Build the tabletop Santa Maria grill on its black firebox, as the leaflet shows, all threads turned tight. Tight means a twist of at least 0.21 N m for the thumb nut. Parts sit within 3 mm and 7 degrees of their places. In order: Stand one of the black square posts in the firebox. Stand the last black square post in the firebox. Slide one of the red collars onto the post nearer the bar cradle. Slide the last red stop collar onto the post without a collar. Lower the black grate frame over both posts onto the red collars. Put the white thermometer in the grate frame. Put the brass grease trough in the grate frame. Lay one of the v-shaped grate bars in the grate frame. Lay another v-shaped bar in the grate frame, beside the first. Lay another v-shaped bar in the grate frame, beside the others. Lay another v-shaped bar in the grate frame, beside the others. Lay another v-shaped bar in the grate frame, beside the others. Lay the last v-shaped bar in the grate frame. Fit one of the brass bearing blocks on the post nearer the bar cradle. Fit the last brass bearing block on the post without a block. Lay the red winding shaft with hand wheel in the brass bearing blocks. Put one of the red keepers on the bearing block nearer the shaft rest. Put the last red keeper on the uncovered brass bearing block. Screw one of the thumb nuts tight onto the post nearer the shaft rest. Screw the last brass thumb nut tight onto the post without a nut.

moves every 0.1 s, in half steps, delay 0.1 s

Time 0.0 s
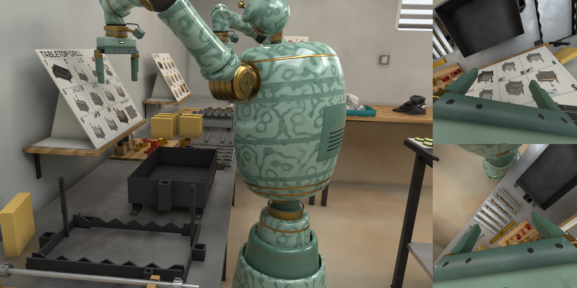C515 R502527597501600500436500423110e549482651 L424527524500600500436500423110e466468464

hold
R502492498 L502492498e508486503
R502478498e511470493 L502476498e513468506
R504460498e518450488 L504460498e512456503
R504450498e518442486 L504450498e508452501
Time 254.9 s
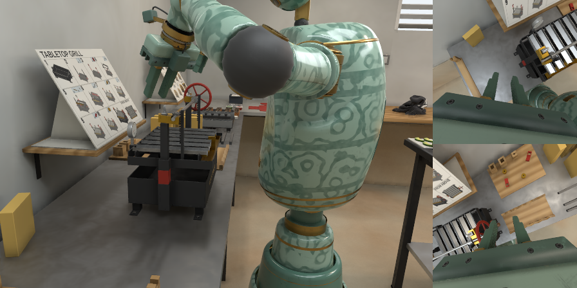C515 R480525613464593503534510594034e559504636 L464524441461588526568509573028e517503367

L490494384492472495500
L490498382492472495500
L490500382492472495500
L491502388492474495500
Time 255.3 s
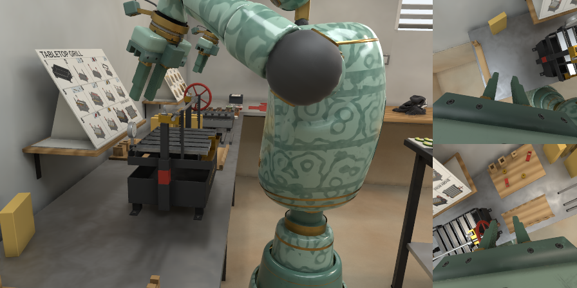C515 R480524613464593503534510594034e559504636 L462524417461591513553511584028e530504362

L492502398494476495500
L493502418494480495500
L495500442496486496500
L498500470
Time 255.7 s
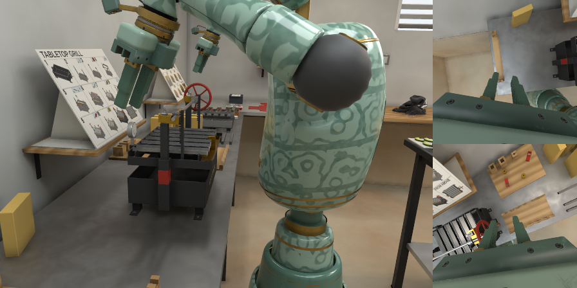C515 R480524613464593503534510594034e559504636 L461524399463593505541512590028e535505361

L499500488498498500500
hold
hold
hold
hold
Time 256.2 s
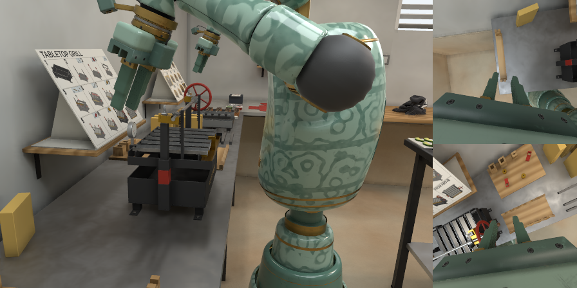C515 R480525613464593503534510594034e559504636 L460524398463593504540513591028e536505361

B500498502
B498493508
B496486517
B495478527
B493471535
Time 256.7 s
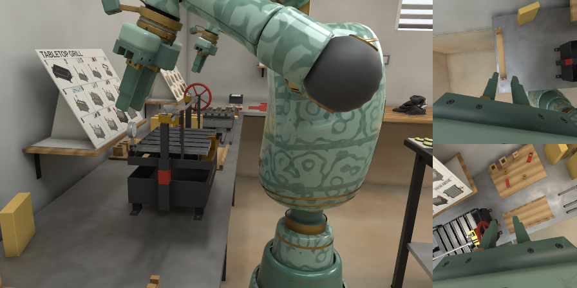C515 R477524614464593502530509595034e555504641 L465524398463593502537513592028e544505365

B492465542
B491460548
B491455554
B490453557
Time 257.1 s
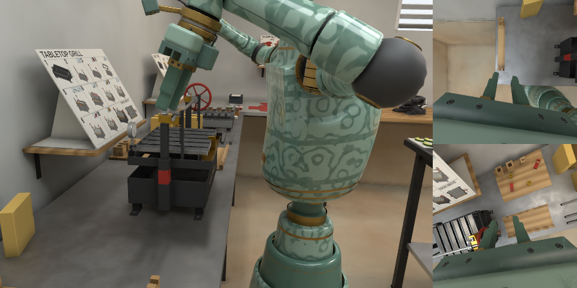C515 R467524616464593498518509598034e539504654 L483524400463593498525513596028e567505379

B490451559
B490451559
B490452558
B490455554
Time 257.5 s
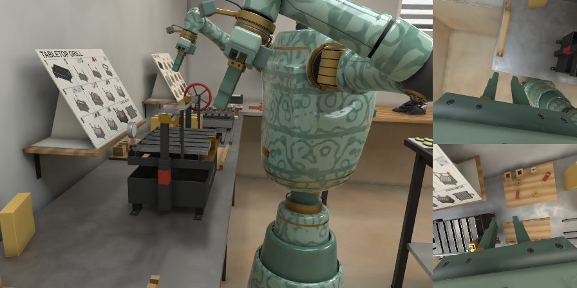C515 R454524617465593491501510600034e518504666 L506524407463593491508513599028e592505400

B491459550
B492464543
B493469537
B494477528
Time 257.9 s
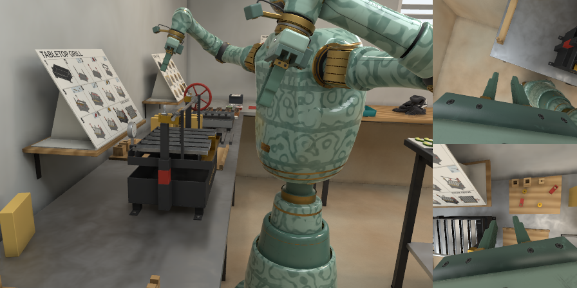C515 R442525616466593486487510599034e501504673 L524524416465593486494513599028e609505419

B496484519
B498492509
hold
hold
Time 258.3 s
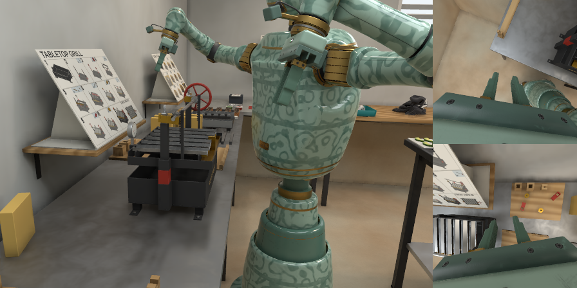C515 R439525616467593485482510598034e496504675 L530524419466593484489513599028e613505424

hold
hold
hold
hold
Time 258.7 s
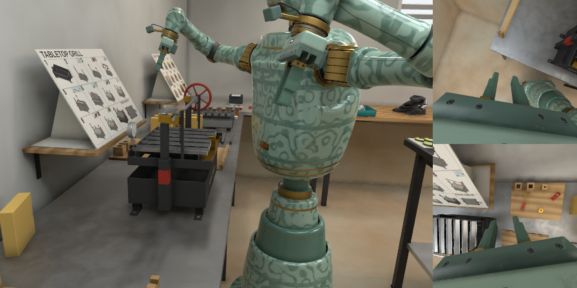C515 R439525616467593485482510598034e496504675 L530524419466593484489513599028e613505424

hold
hold
R495508506500514500536
R488518512501528498500
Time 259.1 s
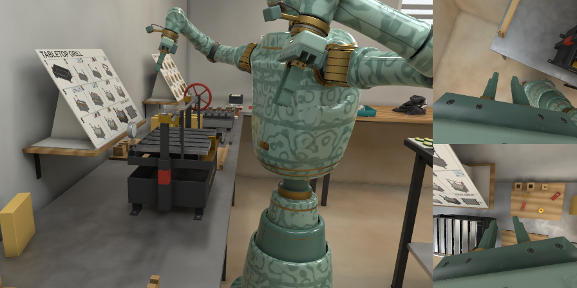C515 R439525616467593485483510598034e496504675 L530524419466593484489513599028e613505424

R487532514501534498500
R487544514503536499500
R487552514503538499500
R487554514501540498500
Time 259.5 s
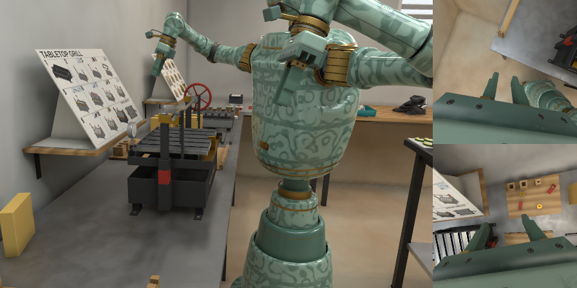C515 R436532618465594495509508599070e496505675 L530524419466593484489513599028e613505424

R489554515502538496500
R490552513501538498500
R490552513501538498500
R490552511501538498500
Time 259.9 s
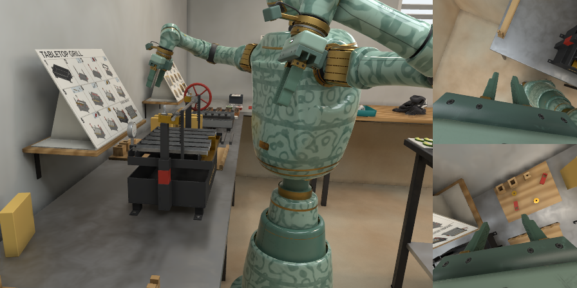C515 R433544621467594506537507593070e494506674 L530524419466593484489513599028e613505424

R490552511501538498500
R492554512501538498500
R492554512501538498500
R492554512499538497500
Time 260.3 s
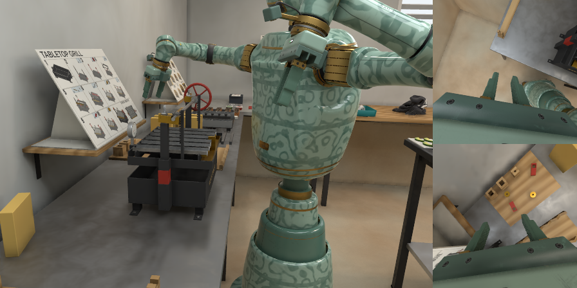C515 R431555624472595515561506579070e491507671 L530524419466593484489513599028e613505424

R493554510499538497500
R494552508499538497500
R496552509499538497500
R496552509499538497500e479502484
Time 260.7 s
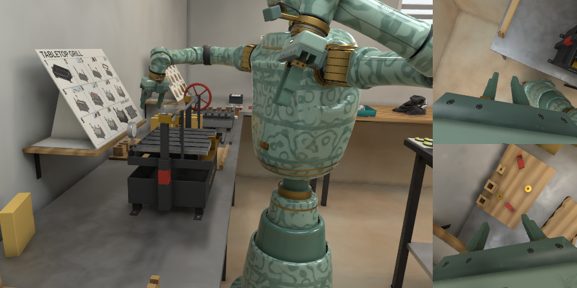C515 R430567626479595522581505558070e487508668 L530524419466593484489513599028e613505424

R496552509499536497500e478502481
R494552508498538499500e480506482
R497552507498538499500e480510482
R497552507499538497500
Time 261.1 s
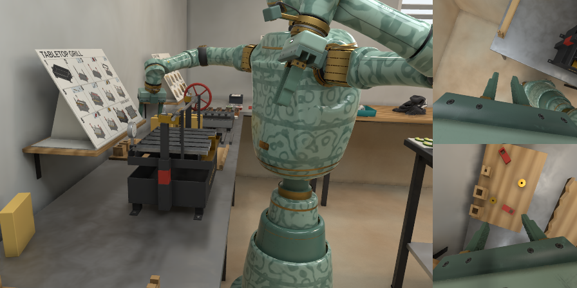C515 R429578628488596526594503533070e482509664 L530524419466593484489513599028e613505424

R497552507499536497500
R497552507498536499500
R498554508498538499500
R497554505498538499500
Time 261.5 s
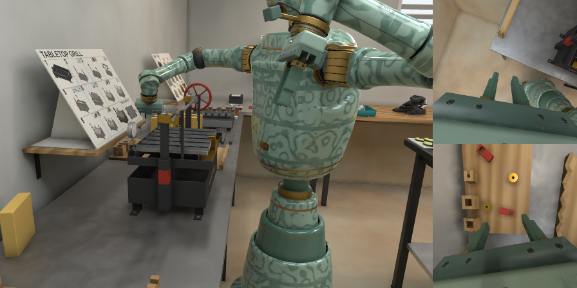C515 R428590629496596528600502506070e478513660 L530524419466593484489513599028e613505424

R496554505496538498500
R497552505496536498500
R498546504498534499500
R498538504497528501500
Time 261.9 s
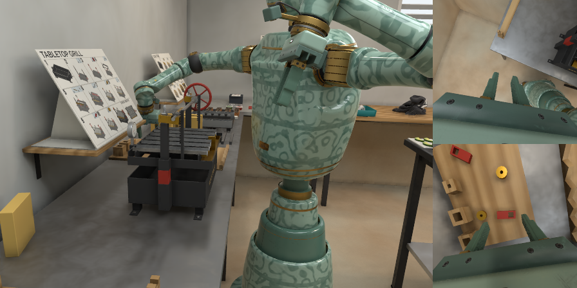C515 R427601631506596526598500479070e475517656 L530524419466593484489513599028e613505424

R499522502497516501500
hold
hold
hold
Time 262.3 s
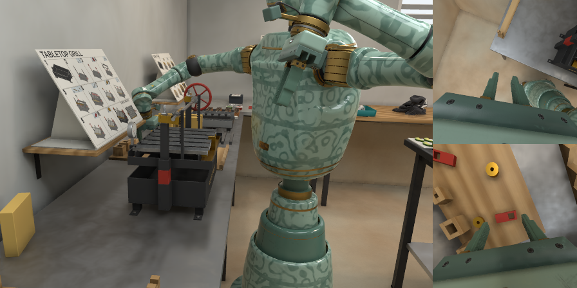C515 R427605631508597524595500469070e474519655 L530524419466593484489513599028e613505424

R500500500
R500502500
R502514501
R504526502
R505536504500502500500
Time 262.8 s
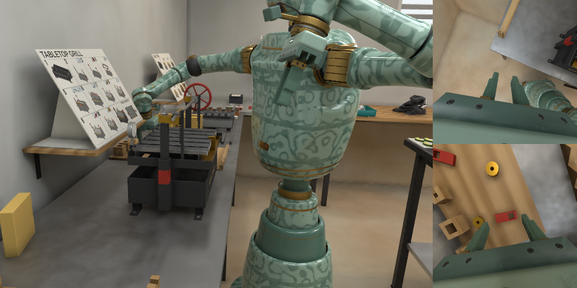C515 R427607631508597524595500469070e474520654 L530524419466593484489513599028e613505424

R505538504
R504532506
R502522505
R501512503
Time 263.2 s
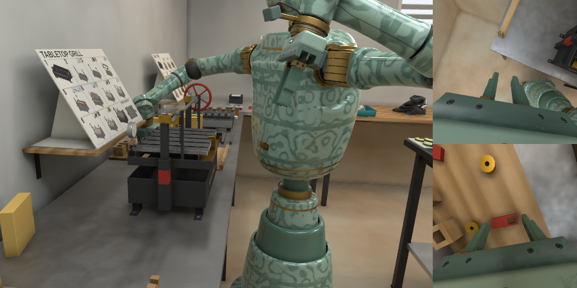C515 R428615632508597524595500468070e474523653 L530524419466593484489513599028e613505424

hold
hold
R502498501500500500460
R502498501500500500460
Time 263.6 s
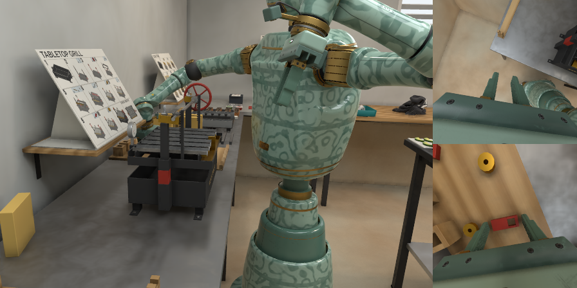C515 R428616632508597524595500468070e474524653 L530524419466593484489513599028e613505424

R500500500500500500460
R500500500500500500490
R500500500500500500490
R502500501500500500490
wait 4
R503476499500496500500
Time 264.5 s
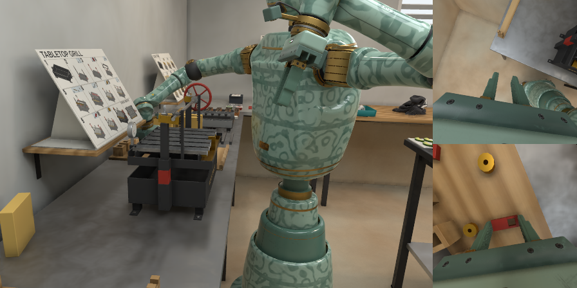C515 R428616632508597524595500468055e474524653 L530524419466593484489513599028e613505424

R506450496500492500500
R512436488500480500500
R519436483503468499500
R524436478503464499500
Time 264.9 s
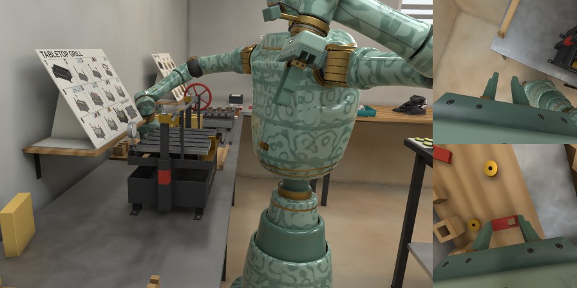C515 R430606630505597525598500478055e476518658 L530524419466593484489513599028e613505424

R524436476500462500500e513466519
R524438473500462500500e514470518
R523438471501462498500
R523440471501462498500
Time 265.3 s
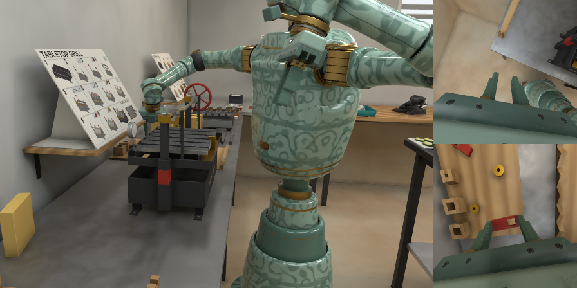C515 R435592625498597526600501506055e480512662 L530524419466593484489513599028e613505424

R521440466500462500500
R519442465500462500500
R518444462501462498500
R518446462501462498500
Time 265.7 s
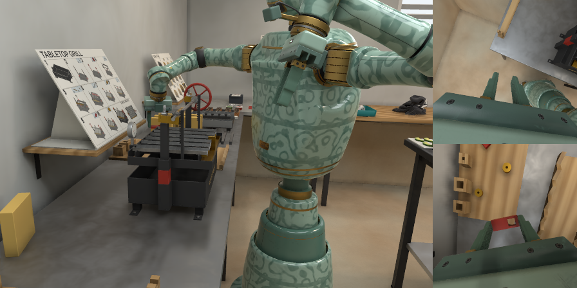C515 R439580618491597524594501534055e481509663 L530524419466593484489513599028e613505424

R517448459500462500500
R516448457500462500500
R514448451500462500500
R513450449500462500500
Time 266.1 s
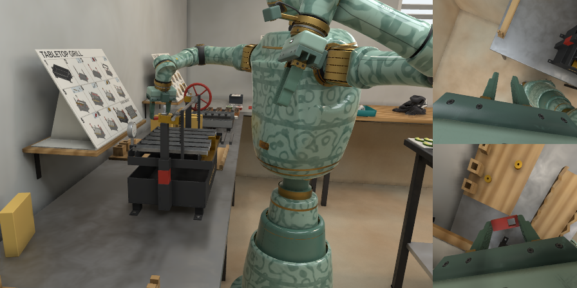C515 R442569609484597521581501559055e480506662 L530524419466593484489513599028e613505424

R511452448501462498500
R510454445501462498500
R509456443500462500500
R510456441500462500500e479472470
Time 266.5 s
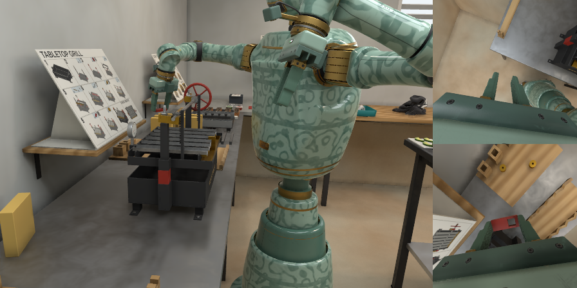C515 R444559597480597516561500579055e475502656 L530524419466593484489513599028e613505424

R508458440500462500500e478470467
R507462439500462500500e482474463
R505466438500462500500e479478464
R502466435498462499500
